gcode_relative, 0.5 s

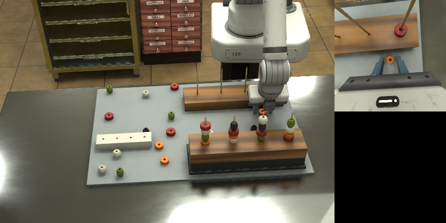R 484 23 927, -37 -3 -93, -9 100 0, 36. Camera 1651 -162 1930, -75 -7 -65, -6 100 -4

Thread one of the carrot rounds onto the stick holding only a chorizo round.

G91 G1 X0.1 Y0.0 Z0.4 A0.0 B0.0 C0.0 S11.7
